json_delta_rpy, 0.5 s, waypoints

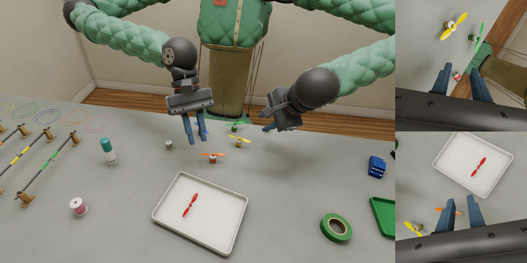R 902 47 122, 45 33 -83, 58 -81 -1, 22. L 750 219 90, -38 -36 -85, -77 -39 50, 34. Camera 1293 150 524, -71 -19 -68, -26 97 0

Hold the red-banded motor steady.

{"right": {"position": {"x": 90.8, "y": -50.8, "z": -7.6}, "rotation": {"roll": 0.6, "pitch": -6.4, "yaw": -28.9}, "grip": 0.17}, "left": {"position": {"x": -29.5, "y": 9.2, "z": -14.1}, "rotation": {"roll": 31.6, "pitch": 8.2, "yaw": 16.9}}}
